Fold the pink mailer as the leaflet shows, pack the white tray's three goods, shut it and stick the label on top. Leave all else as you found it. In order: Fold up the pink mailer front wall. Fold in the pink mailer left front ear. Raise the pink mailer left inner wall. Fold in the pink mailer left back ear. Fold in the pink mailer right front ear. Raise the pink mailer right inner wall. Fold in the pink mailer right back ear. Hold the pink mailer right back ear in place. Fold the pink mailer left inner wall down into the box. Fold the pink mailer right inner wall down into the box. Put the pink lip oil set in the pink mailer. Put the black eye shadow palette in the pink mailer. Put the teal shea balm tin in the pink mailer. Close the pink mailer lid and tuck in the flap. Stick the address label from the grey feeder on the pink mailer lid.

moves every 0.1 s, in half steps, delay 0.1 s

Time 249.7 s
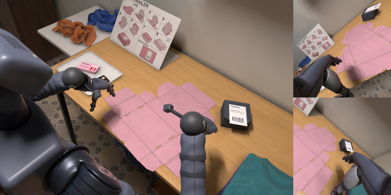C548 R554700382500600500565500576096t515488623i521606624m504606625r487607622l472604602e537697297 L462707430500600500435500424096t515512623i521394624m504394625r487393622l472396602e381703431

hold
R500494500 L500494500
R500480500e500482500 L500480500e502482501
R500464500e500464500 L500464500e500464500
R500452500e502454501 L500454500e502456501
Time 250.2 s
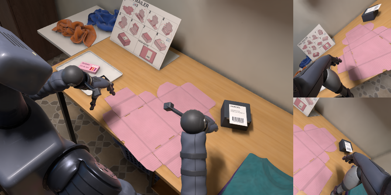C548 R554695382500600500565500576096t515488623i521606624m504606625r487607622l472604602e538693297 L462702430500600500435500424096t515512623i521394624m504394625r487393622l472396602e382699431

R498452499e503456503 L498452499e504458502
R500456500e501458503 L500456500e502458501
R500468500e495462496 L500468500e495460498
R500484500e494476493 L500484500e491474496
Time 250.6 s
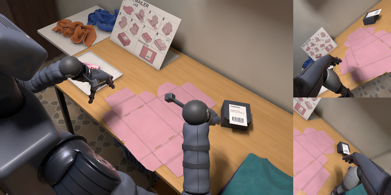C548 R554686382500600500565500576096t515488623i521606624m504606625r487607622l472604602e538683297 L462693430500600500435500424096t515512623i521394624m504394625r487393622l472396602e382690431

hold
hold
hold
hold
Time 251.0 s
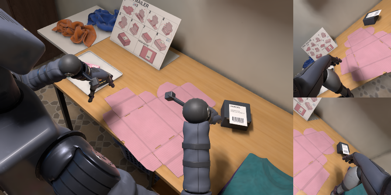C548 R554686382500600500565500576096t515488623i521606624m504606625r487607622l472604602e537682297 L462693430500600500435500424096t515512623i521394624m504394625r487393622l472396602e381688431

B500500501
B497500509
B492500525
L496500498 B488500538
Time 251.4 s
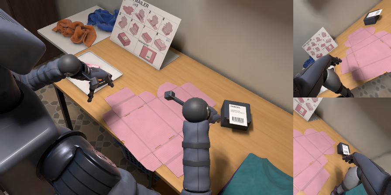C548 R552686385500600500562500578096t515488623i521606624m504606625r487607622l472604602e537682299 L459693430500600500438500422096t515512623i521394624m504394625r487393622l472396602e377688428

R494498499 B487500538
R496498500 B491500524
L502500501
hold
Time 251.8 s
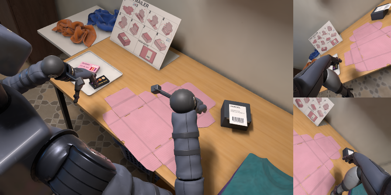C548 R543685392500600500556500583096t515488623i521606624m504606625r487607622l472604602e537682305 L446692429501600500444500417096t515512623i521394624m504394625r487393622l472396602e367688422

R508504501
hold
L496498498
hold
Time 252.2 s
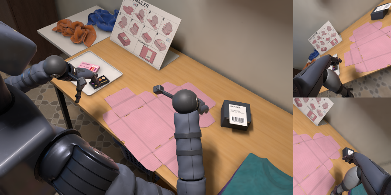C548 R544686392500600500557500582096t515488623i521606624m504606625r487607622l472604602e537682305 L448693429500600500443500418096t515512623i521394624m504394625r487393622l472396602e368688422

hold
hold
hold
hold
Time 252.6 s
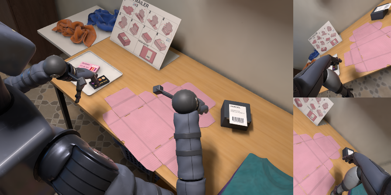C548 R545686391500600500557500582096t515488623i521606624m504606625r487607622l472604602e537682305 L448693429500600500443500418096t515512623i521394624m504394625r487393622l472396602e368688422

Re490512508
Re470532524
Re453544536
Re446544542
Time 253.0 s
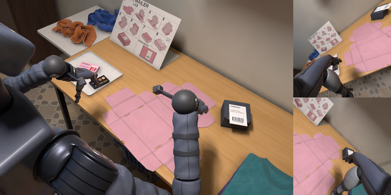C548 R545686391500600500556500583096t515488623i521606624m504606625r487607622l472604602e531688309 L448693429500600500443500418096t515512623i521394624m504394625r487393622l472396602e368689422

Re445540545
Re444534547
Re444530547
Re453522542
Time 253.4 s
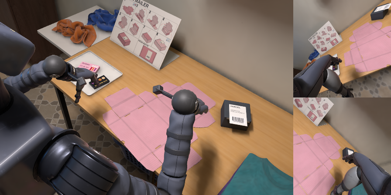C548 R544686391500600500556500583096t515488623i521606624m504606625r487607622l472604602e519696319 L448693429500600500443500418096t515512623i521394624m504394625r487393622l472396602e368688422

hold
hold
hold
R497534497499506502500 L531522529499510502500
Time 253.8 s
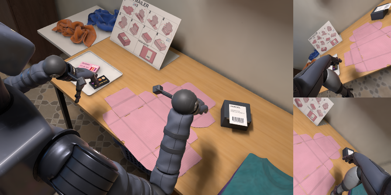C548 R544686391500600500557500583096t515488623i521606624m504606625r487607622l472604602e516697322 L448693429500600500443500418096t515512623i521394624m504394625r487393622l472396602e368688422

R492568494497512503500 L559548559497520503500
R490584493497514503500 L569558571497522503500
R492582494497514503500 L571556571497522501500
R494580493497512503500 L571554571497524501500
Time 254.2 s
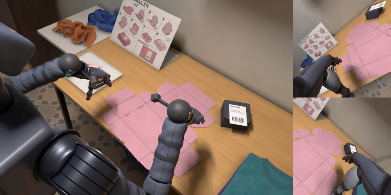C548 R543702390497600498564504577096t515488623i521606624m504606625r487607622l472604602e507703314 L462704443497600498431496427096t515512623i521394624m504394625r487393622l472396602e372687424

R499578493497510503500 L569556571497524503500
R506574496497510501500 L567558570499522502500
R513570499497508501500 L564558568500518500500
R523566502499506502500 L554560566500514500500
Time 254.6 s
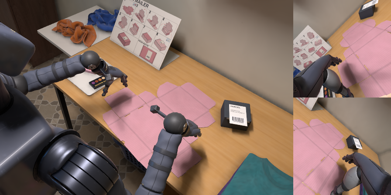C548 R544718389496600495569506572096t515488623i521606624m504606625r487607622l472604602e501705309 L476716458495600496421493439096t515512623i521394624m504394625r487393622l472396602e383685427

R531560503 L542562563500510500500
R540552505500502500500 L532566560
R540546505 L524562555
R526526505 L513540534
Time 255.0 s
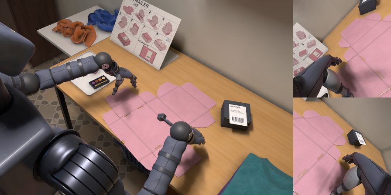C548 R552730390495600495571507570096t515488623i521606624m504606625r487607622l472604602e502705308 L483730471494600496418493443096t515512623i521394624m504394625r487393622l472396602e393684428

R508508501
hold
L496500498500500500500
hold
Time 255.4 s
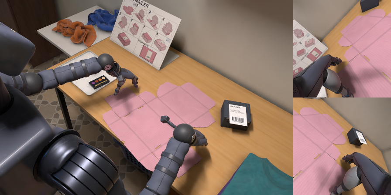C548 R553731390495600495571507570096t515488623i521606624m504606625r487607622l472604602e502705308 L484731473494600496418493443096t515512623i521394624m504394625r487393622l472396602e394684428

hold
R500522504 L499522502
R498540505 L497540503
R497536503 L497536503
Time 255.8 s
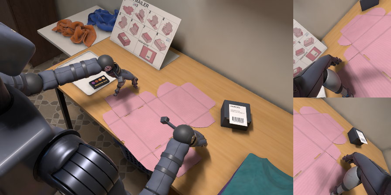C548 R552736391495600495571507570096t515488623i521606624m504606625r487607622l472604602e501705307 L483736473494600496418493443096t515512623i521394624m504394625r487393622l472396602e394685427

R499520502 L499520502
R500512500 L500512500
R500512500 L501510498
L501506498
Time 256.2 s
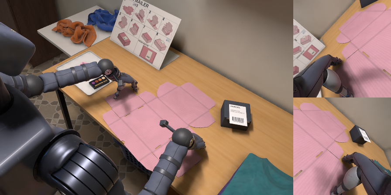C548 R552739391495600495571507570096t515488623i521606624m504606625r487607622l472604602e500706307 L483739474494600496418493443096t515512623i521394624m504394625r487393622l472396602e394685426

L500504500
hold
hold
R498502499 L500502500
R500506500 L500504500
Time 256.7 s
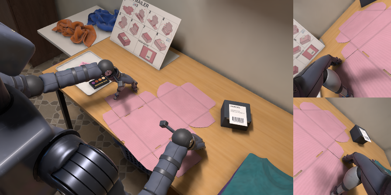C548 R552740391495600495571507570096t515488623i521606624m504606625r487607622l472604602e500706307 L483740474494600496418493443096t515512623i521394624m504394625r487393622l472396602e395685426

hold
R500502500
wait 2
R488502497 L495504487
R476502494 L492504474
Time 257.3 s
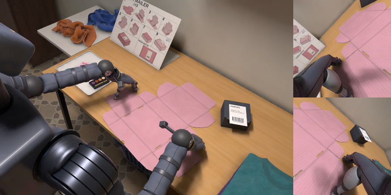C548 R552740391495600495571507570096t515488623i521606624m504606625r487607622l472604602e500706307 L483740474495600496418494443096t515512623i521394624m504394625r487393622l472396602e395685426

R476502489500498500500 L484502471499498502500
R482500486500496500500 L478502470499496502500
R486500478499494502500 L471502467499494502500
R485500474499494502500m500498501 L467502461497494501500m500502501e457512489
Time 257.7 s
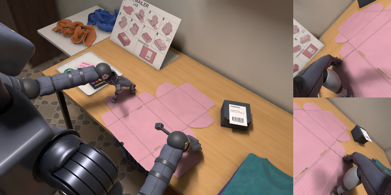C548 R548740388496600496569506572096t515488623i521606624m504607625r487607622l472604602e497707302 L480740467495600497419494441096t515512623i521394624m504392625r487393622l472396602e388689423

R482502472500494500500 L463504455497494501500
R480502471500492500500 L461504450499494502500m500503501
R481502469499492502500 L458504448499492502500
R481502469497492501500 L457504450499492502500i500501501m501504501
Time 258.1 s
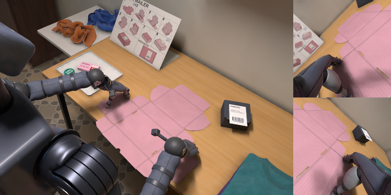C548 R544740382496600496566506575096t515488623i521606624m504607625r487607622l472604602e495706295 L472740457495600496422494437096t515512623i521394624m504392625r487393622l472396602e377692419

R481502469497494501500m500497500 L462502452497494501500
R482502472499494502500 L464502458497494501500m501504501
R486502478499494502500 L470504465499494502500
R490502484 L477504472499496502500m500503500
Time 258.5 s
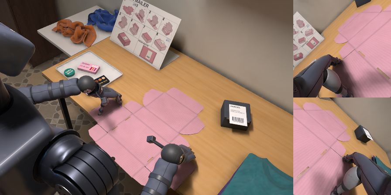C548 R540740376496600495562506578096t515488623i521606624m504606625r487607622l472604602e493706288 L464740447496600496425494434096t515512623i521396625m505394626r487393622l472396602e369695414

R495502491500498500500 L488504483
Ri500499500 Li501499500
Li501498499
L498502499
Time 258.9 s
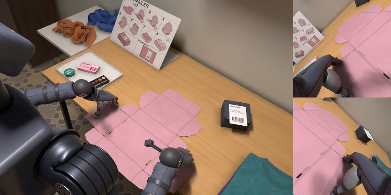C548 R539740374496600495560506579096t515488623i521606624m504606625r487607622l472604602e493705286 L462740445496600496426494433096t515512623i521395624m504394625r487393622l472396602e367695413

R500496500 L498500499
R501478503499498502500e504502511 L500488500m499502500
R500458509500494500500m501500500 L502472501499498502500
R490460517500482500500i500501500m500501500 L502462501i499500500m500499500
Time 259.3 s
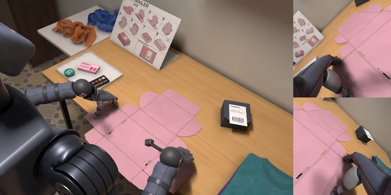C548 R539737375496600495560507580096t515488623i521605624m504605625r487607622l472604602e494706288 L462739444495600496426494433096t515512623i522394624m504396625r487393622l472396602e368695414

R479478521502470501500 L501464492501500498500m500498500
R474492523502464501500m500501500 L503472475505500494500m500498500
R474498523502464501500m500501500 L503480460509500491500
R473500525504464500500 L503486449509500491500m500499500
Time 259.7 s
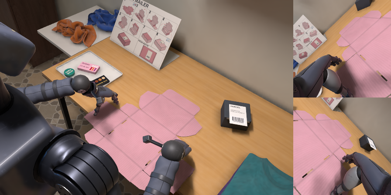C548 R535733380497600495540506591096t515488623i521606624m504606625r487607622l472604602e500704288 L463732441498600498427497432096t515512623i521394624m504394625r487393622l472396602e366695412

R473502525504464500500 L504490447509500491500e485510476
R474504523502464501500 L503494444511500490500
R474502523504464502500 L503500440512500488500
R474502523504464502500 L503502435510500487500
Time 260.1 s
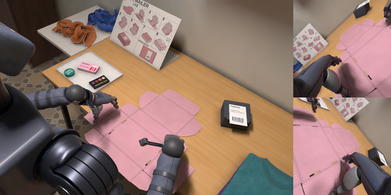C548 R530733384498600496517504598096t515488623i521606624m504606625r487607622l472604602e504702289 L464730431505600505427507432096t515512623i521394624m504394625r487393622l472396602e364697408

R472500523504464500500 L503502435510500487500
R471502524503464499500 L504502438512500488500
R474502523502464501500 L503502440512500488500
R474502523504464502500 L504504438510500487500
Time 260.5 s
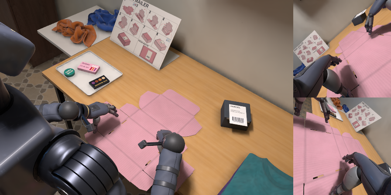C548 R523734390499600498486502599096t515488623i521606624m504606625r487607622l472604602e511700293 L465730416515598515428521433096t515512623i521394624m504394625r487393622l472396602e359702394

R474502523504464502500 L504504438510500487500
R473502525502464501500 L502504437512500488500e487508450
R473500525503464499500 L501504439512500488500
R473500525504464500500 L496512446509500489500
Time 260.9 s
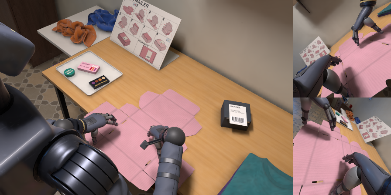C548 R518734395499600499463500593096t515488623i521606624m504606625r487607622l472604602e515699298 L466730404523595522431532435096t515512623i521394624m504394625r487393622l472396602e357704385

R474502523504464502500 L490522449508500493500
R472502523502464501500 L487526450505500494500
R475502522502466501500 L487526457504500495500
R485500513502480501500 L490518474503500497500
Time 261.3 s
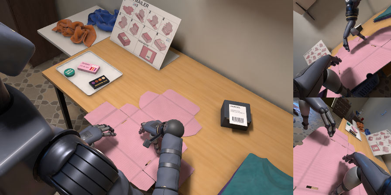C548 R512735400499600501439498579096t515488623i521606624m504606625r487607622l472604602e518698306 L464734393530591528433541438096t515512623i521394624m504394625r487393622l472396602e353704375

R496500505502494501500
L501500498
R500500500500500500500
hold
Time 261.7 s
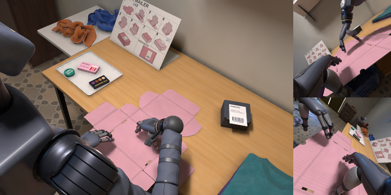C548 R510735402498600502432497573096t515488623i521606624m504606625r487607622l472604602e518697309 L463736389531591529434542438096t515512623i521394624m504394625r487393622l472396602e352703372

hold
Lm500501500
Li499500500m500515500r500508501l500501501
Li496500500m501547485r500538496l502520507
Li495501500m502555465r502563471l505552499
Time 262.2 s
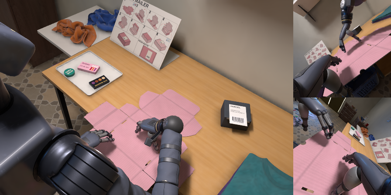C548 R510735402498600502432497573096t515488623i521606624m504606625r487607622l472604602e518697309 L463736389531591529434542438096t515512623i520394624m504403625r488398622l472397603e352703372

Lm502543453r502554450l507563471
Li498501500m502518464r503528451l505542452
Lr501505472
Lm500501494l500500484
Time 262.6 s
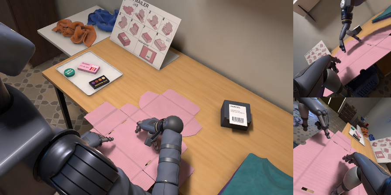C548 R510735402498600502432497573096t515488623i521606624m504606625r487607622l472604602e518697309 L463736389531591529434542438072t515512623i516395624m506455580r490460577l479462579e352703372

Lr500499497l501500498
Ll501500498
Lr500500499
hold
Ll500500499
Ll500500499
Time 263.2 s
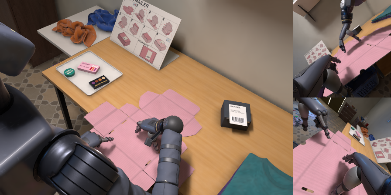C548 R510735402498600502432497573096t515488623i521606624m504606625r487607622l472604602e518697309 L463736389531591529434542438072t515512623i515395624m506456575r490460566l479461560e352703372

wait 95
R502518496 L502506501t500493502i500513502
R503534493e486508492 L504512502t500488502i500518498
R501530494 L505514502t500489501i500516496
R499518497 L505514502t500490499i500506497
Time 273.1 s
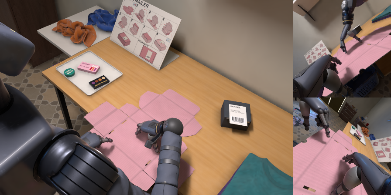C548 R510739401498600502432497573096t515488623i521606624m504606625r487607622l472604602e516698308 L464738390531591529434542438056t515504625i515410624m506456575r490460566l479461560e352703372

R500514500 L505512502t500492495i500502496e507502510
R500514500 L505512502t500492496i500503498e505502509
R500514500 L503514503t500488501i501514495m500500498r500500498l500500498
R500520500 L505512504t500501500i500500499m500501500r500500499l500500499
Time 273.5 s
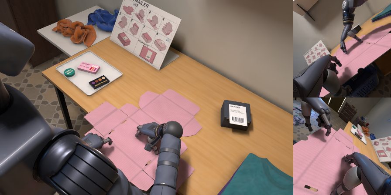C548 R510741401498600503432497573096t515487623i521606624m505606625r487607622l472604602e516699308 L465741390531590529434543438042t515493621i516416619m506456575r490460566l479461560e353704373

L506512505t500498497i500498502r500500501
L507512508t500489496i500505501m500500498r500500499l500500499
Rt500503501m499502500 L513506515t499502498i499497499m500499500r500500501l500500501
Rt500504501m498503500 L519498522t500502499i500499499
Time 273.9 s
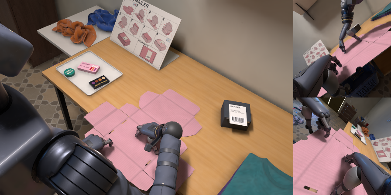C548 R510741401498600504432496573096t515486622i521606624m505605625r487607622l472604602e516699308 L466743391531590529434543438035t515488620i516418620m506457574r490460566l479461559e354704373

L519478522t500497499i500503499m500500499r500500499l501500499
Rm498503501 L516458518t498503498i500497500m500500501r500500501l501500500
Rt500505502 L519446522t498502498
Rm500503501 L525444527t500504497r500500501l500500501e526506525
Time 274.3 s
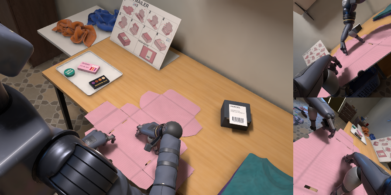C548 R510741401499600503432497573096t515486622i521606624m503606625r487607622l472604602e516699308 L469739395531591529434542438035t514489619i515421618m506456573r490460565l479461558e357705375

R502520496t499505502 L534450533t499500497
L539458540t501498498
L543470546t502497498
Rm502502501 L546482549t503496499
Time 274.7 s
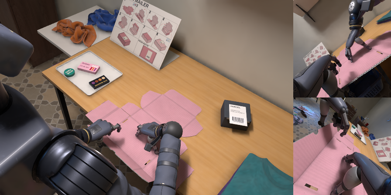C548 R510741402499600503432497573096t516488623i521606624m502607625r487607622l472604602e516699308 L476728402531590529434543438045t513495617i515415619m506456575r490460566l479461559e366707382

Rm502501501 L546498549
Rm503501501 L546514549t503496500e539500531
L539528544
Rm503500500 L532534536t502498501
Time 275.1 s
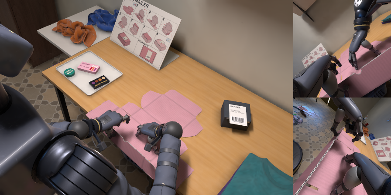C548 R510741402499600504432497573096t516488623i521606624m502608626r487607622l472604602e516699308 L484727410531591529434542438042t514492616i515415619m506456575r490460566l479461559e373707386

Rt498503501 L519524522
L508512510
Rm503498500 Lt502499501
L503510503500502500500
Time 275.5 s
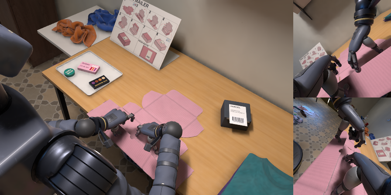C548 R510741401499600503432497574096t514488623i521606624m504609625r487607622l472604602e516699308 L487731415531591529434542438040t515491616i515415619m506456575r490460566l479461559e376707388

L491498496500514500500t502500502
Rt500504501m502497501 L476486485501528498500
L465482480501534498500t500501501
Rm500496501 L463486481500534500500t499501500
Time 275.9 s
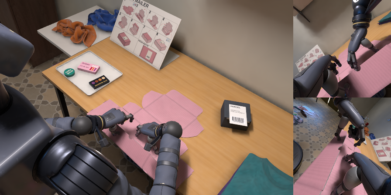C548 R510741402499600503432497573096t515487623i521606624m505609624r487607622l472604602e516699308 L484728412535591524426542448041t518491618i515415619m506456575r490460566l479461559e367704395

Rm500496502 L462492483500536500500t498500500
Rt500505502m500495502 L460498486500536500500t498500500
L457506487500534500500t498499500
R500520496497500501500t500506502m500495502 L453510488500534500500
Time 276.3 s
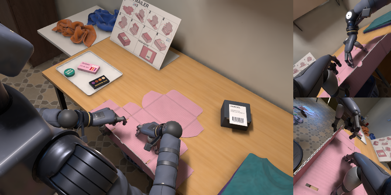C548 R510741402499600503432497573096t515487623i521606624m505608625r487607622l472604602e516699308 L476726408540590515415543469042t516492618i515415619m506456575r490460566l479461559e354695406

Rm500494502 L450512489500536500500
L452514489497534501500
L472512494497520501500
Rt501506502 L492506499t500501500
